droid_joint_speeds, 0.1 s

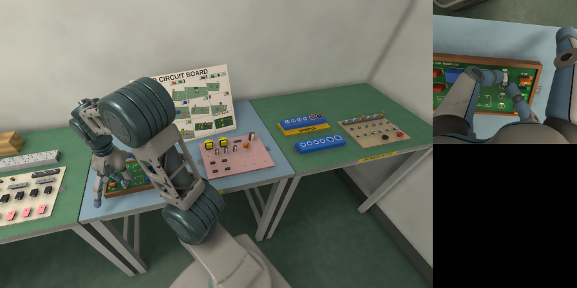R joints -5 -14 14 114 0 53 -8, 553 129 813, 0 0 -100, 89 46 0, 12, tips 0 -15 158, 107 0 151, 0 16 158, -107 0 151. Torso joints 461. Base. Head -37 45. Camera 5 115 1435, 56 -42 -71, -60 -80 0

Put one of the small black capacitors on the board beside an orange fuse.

[0.00, -0.01, 0.02, 0.00, 0.00, -0.02, -0.03, 1.00, 0.000, 0.000, 0.000, 0.000, 0.000, 0.000, 0.000, 0.000, 0.000, 0.000, 0.000, 0.000, 0.000, 0.000, 0.000, 0.00, 0.00, 0.00]
